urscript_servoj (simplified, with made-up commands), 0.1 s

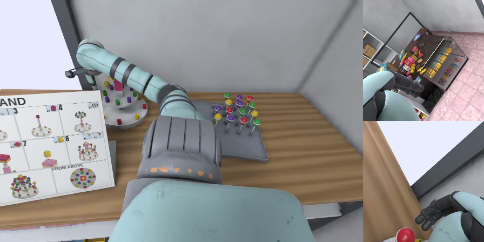R joints 6 65 21 86 67 -97 72, 412 -663 127, 0 2 -100, 58 -82 -1, 31, tips 13 17 105, 20 62 106, 6 62 106. L joints 106 93 -55 112 135 -114 84, 415 292 456, 0 0 -100, -100 0 0, 81, tips 13 10 103, 18 -89 104, 3 -90 105. Torso joints 281. Base. Head -85 44. Camera 44 -83 563, 1 -72 -69, -99 -9 9
right: servoj([0.1117, 1.1356, 0.3582, 1.5046, 1.1728, -1.6856, 1.2535])
right: rq_move(155)
right: set_thumb([0.013, 0.017, 0.105])
right: set_index([0.020, 0.062, 0.106])
right: set_middle([0.006, 0.062, 0.106])
left: servoj([1.8579, 1.6263, -0.9679, 1.9552, 2.3611, -1.9842, 1.4709])
left: rq_move(0)
left: set_thumb([0.013, 0.010, 0.103])
left: set_index([0.018, -0.089, 0.104])
left: set_middle([0.003, -0.090, 0.105])
set_torso([0.281])
set_base([0.000, 0.000, 0.0000])
set_head([-1.4802, 0.7602])

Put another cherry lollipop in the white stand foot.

right: servoj([0.1163, 1.1901, 0.4026, 1.5343, 1.2640, -1.7700, 1.2817])
right: rq_move(147)
right: set_thumb([0.013, 0.016, 0.105])
set_base([0.000, 0.000, 0.0002])
